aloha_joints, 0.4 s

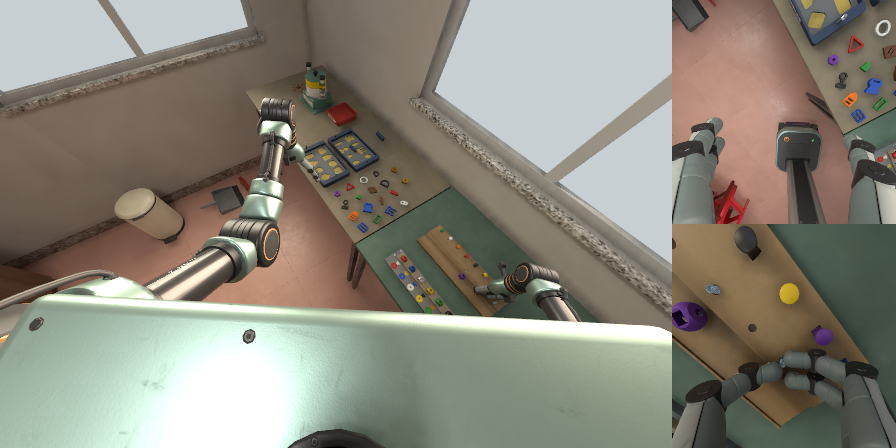R joints -13 40 70 45 -62 78, 301 -531 11, 0 0 -100, -5 -100 0, 1, tips 0 -10 129, 12 8 131, -12 8 130. L joints 38 -9 70 -8 -108 93, 598 164 261, 0 0 -100, 0 -100 0, 126, tips 0 75 145, 12 -74 147, -12 -74 147. Torso joints 890. Base. Camera 118 2 853, 47 2 -88, 5 -100 0
[0.660, -0.159, 1.220, -0.132, -1.884, 1.628, 1.00, 0.000, 0.075, 0.145, 0.012, -0.074, 0.147, -0.012, -0.074, 0.147, -0.227, 0.696, 1.219, 0.786, -1.081, 1.369, 0.01, 0.000, -0.010, 0.129, 0.012, 0.008, 0.131, -0.012, 0.008, 0.130, 0.890, 0.000, 0.000, 0.000]

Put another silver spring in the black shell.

[0.659, -0.159, 1.223, -0.132, -1.885, 1.628, 1.00, 0.000, 0.075, 0.145, 0.012, -0.074, 0.147, -0.012, -0.074, 0.147, -0.303, 0.757, 1.348, 0.821, -1.109, 1.452, 0.00, 0.000, -0.011, 0.129, 0.012, 0.007, 0.131, -0.012, 0.007, 0.130, 0.890, 0.000, 0.000, 0.000]
